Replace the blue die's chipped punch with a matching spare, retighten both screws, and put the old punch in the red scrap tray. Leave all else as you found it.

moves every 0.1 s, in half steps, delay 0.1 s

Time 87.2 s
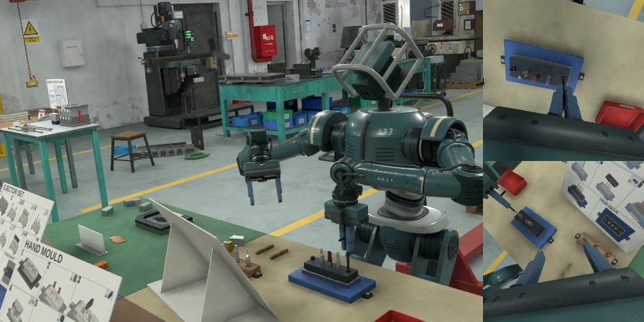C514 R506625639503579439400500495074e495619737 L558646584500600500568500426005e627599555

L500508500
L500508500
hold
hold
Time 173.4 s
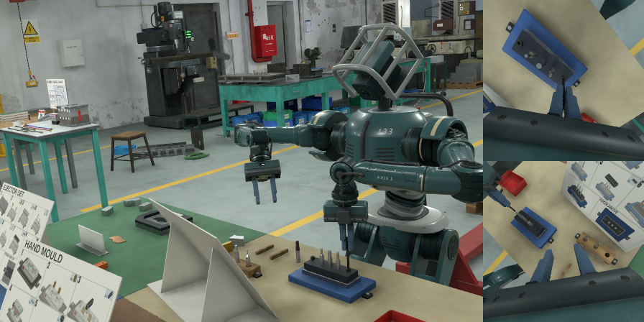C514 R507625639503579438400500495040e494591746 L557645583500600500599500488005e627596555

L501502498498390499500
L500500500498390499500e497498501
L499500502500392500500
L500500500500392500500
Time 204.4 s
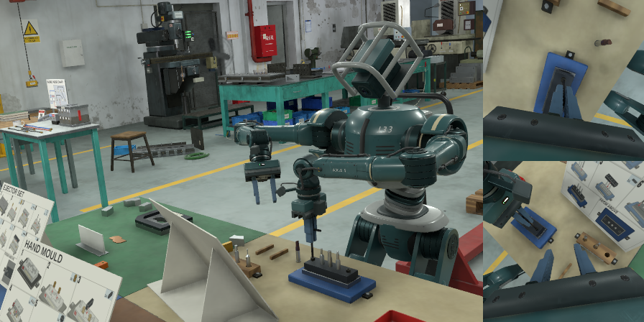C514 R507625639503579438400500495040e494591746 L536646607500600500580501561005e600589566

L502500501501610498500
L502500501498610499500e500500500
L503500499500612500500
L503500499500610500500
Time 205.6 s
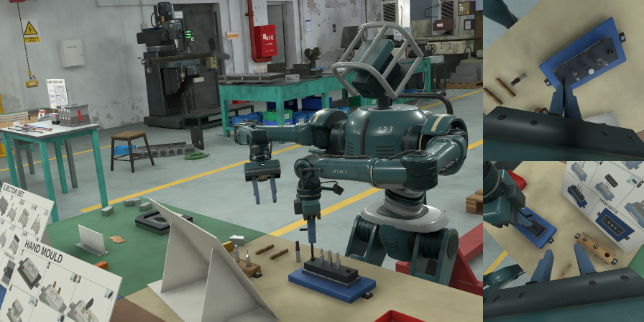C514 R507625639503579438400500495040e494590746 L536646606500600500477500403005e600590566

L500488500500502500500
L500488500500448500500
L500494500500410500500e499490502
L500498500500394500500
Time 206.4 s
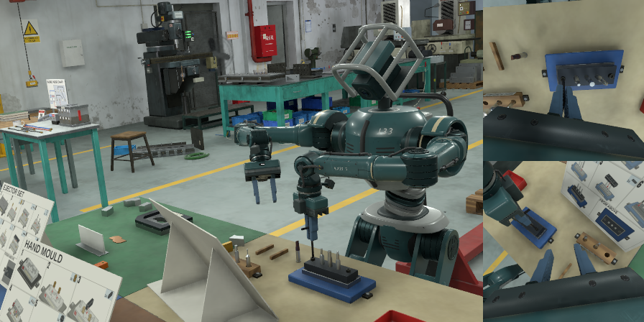C514 R507625639503579438400500495040e494591746 L537644606500600500562500422005e600588566

L500500500500392500500
L500502500500390500500e500496500
L500500500500392500500
L500500500500392500500
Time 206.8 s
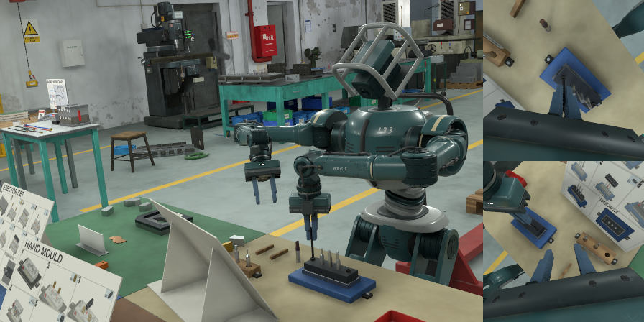C514 R507625639503579438400500495040e494590746 L536645606500600500600500491005e600588566

L500500500500392500500e499492502
L500500500500390500500
L500498500500390500500
L500500500500392500500
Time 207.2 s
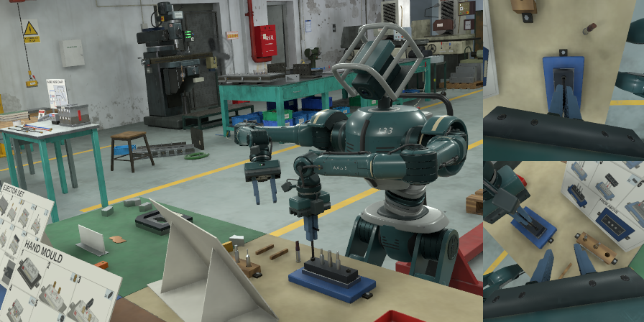C514 R507625639503579438400500495040e494591746 L536645606500600500575500566005e600587566

L501500498500392500500e500496500
L500500500500390500500
L500500500500390500500
L500500500500392500500e499490502
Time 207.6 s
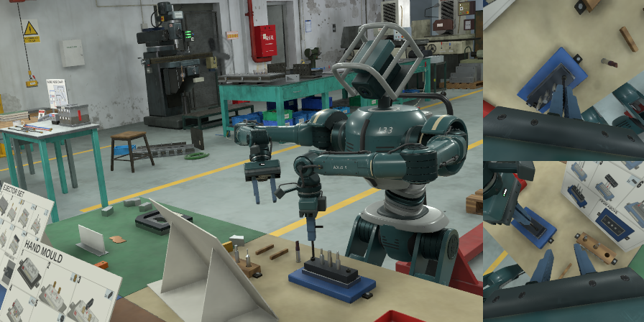C514 R507625639503579438400500495040e494591746 L536645606500600500504500600005e600587566

L500500500500392500500
L500498500500390500500
L500500500500392500500
L500500500499392502500e499490502
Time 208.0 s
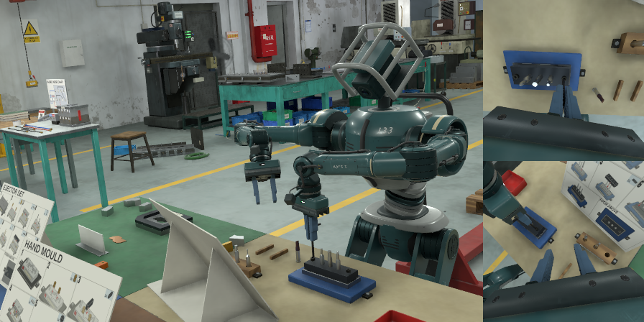C514 R507625639503579438400500495040e494591746 L536645606500600500431500572005e600585566

L500500500499390502500
L500498500500390500500
L500500500502398501500
L500502500502436501500
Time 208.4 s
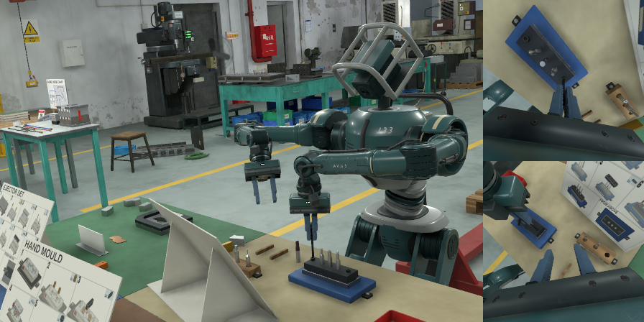C514 R507625639503579438400500495040e494591746 L536645606500600500400500500005e600584566

L500504500500478500500
L500508500
L500510500
L500508500500500500500e499494502
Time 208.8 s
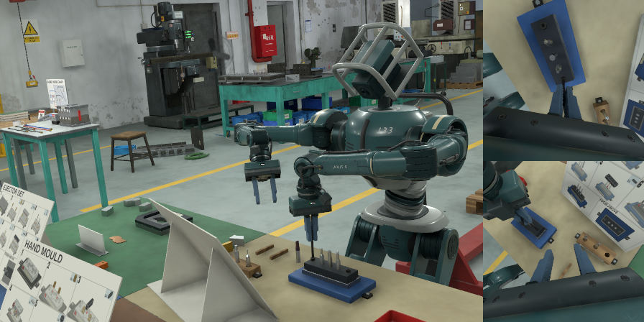C514 R507625639503579438400500495040e494591746 L536645606500600500402500481005e600584566

Le499494502
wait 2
L500506500
L499502502
hold
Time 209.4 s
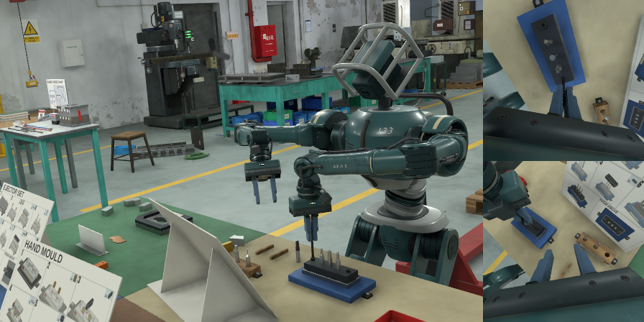C514 R507625639503579438400500495040e494591746 L536645606500600500402500481005e600583566

hold
hold
L501500498
L501504498
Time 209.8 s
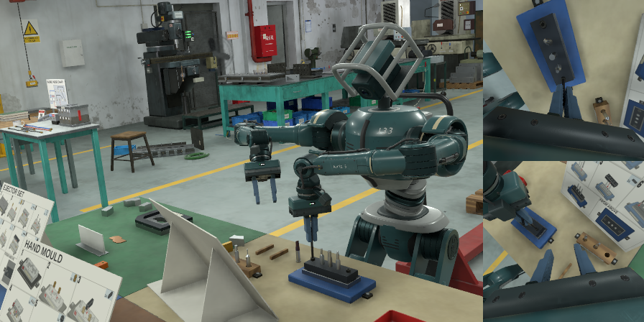C514 R507625639503579438400500495040e494591746 L536646606500600500402500481005e600583566

L500506500
hold
hold
hold
L500500500500544500500
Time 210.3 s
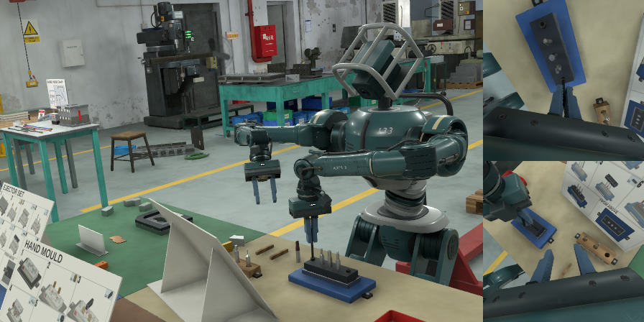C514 R507625639503579438400500495040e494591746 L536646606500600500402500481005e600584566

L500500500500590500500
L500500500500608500500
L500500500500610500500e496500502
L500500500501610498500
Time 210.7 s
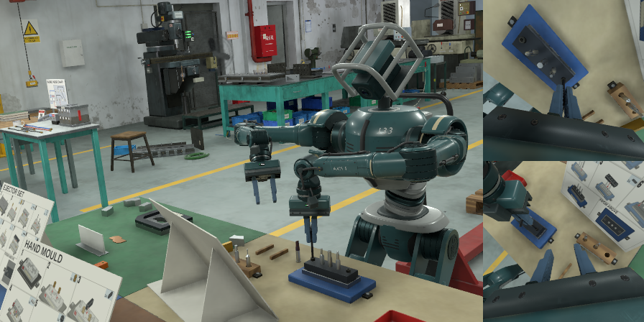C514 R507625639503579438400500495040e494591746 L536646606499600500409499542005e600585566

L499500502499610497500
L499500502498610499500
L500500500500610500500
L500500500500610500500e500498500
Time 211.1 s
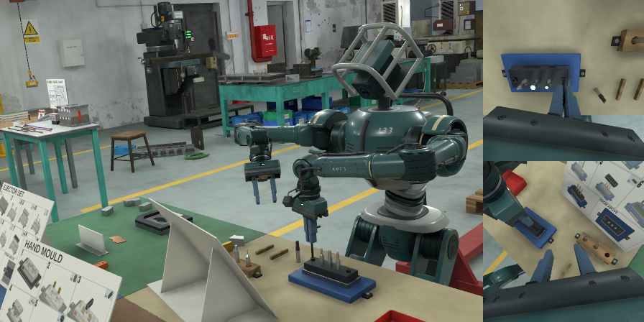C514 R507625639503579438400500495040e494591746 L536646606500600500469500595005e599587566

L502500501500610500500
L502500501500610500500
L502500501501610498500
L502500501499610497500e500502500
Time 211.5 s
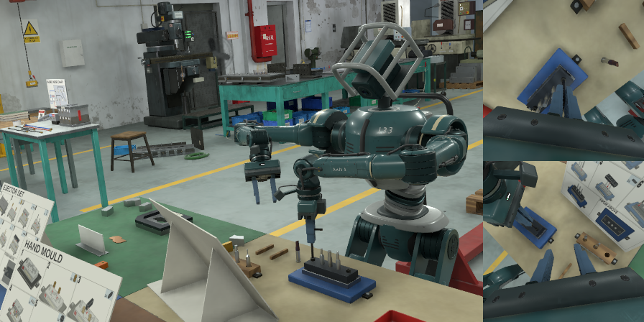C514 R507625639503579438400500495040e494591746 L536647607499600500548500587005e600588566

L502500501498610499500
L502500501500612500500
L502500501501612498500e500500500
L502500501500610500500
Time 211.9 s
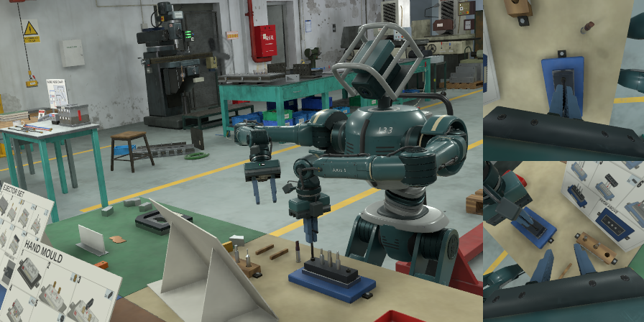C514 R507625639503579438400500495040e494591746 L536647607500600500597500524005e599588566

L502500501498610499500
L503500499500610500500
L501500498501610498500e504500498
L501500498501610498500
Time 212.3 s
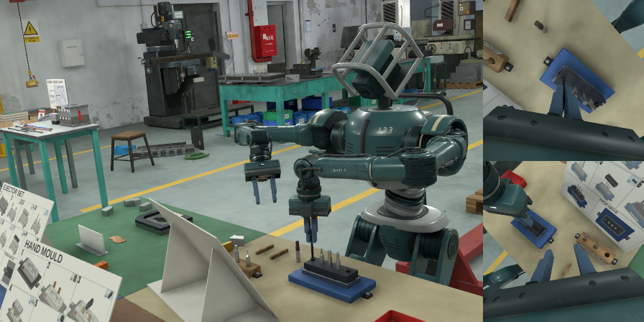C514 R507625639503579438400500495040e494591746 L536647607500600500589500454005e600589566

L501500498498610499500
L501500498500610500500e500500500
L501500498500610500500
L501500498500610500500
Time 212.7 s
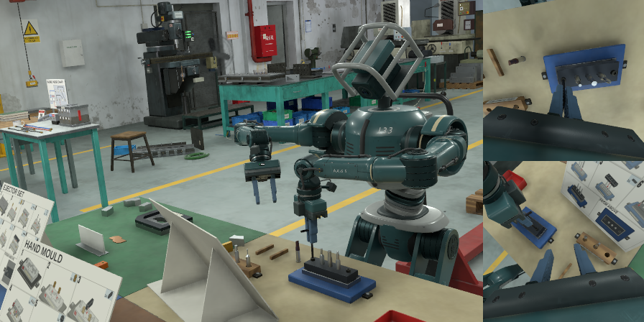C514 R507625639503579438400500495040e494591746 L536647607500600500518500402005e600589566

L500500500500602500500
L500494500500558500500
L500488500500504500500e500490500
L500488500500448500500e499482502
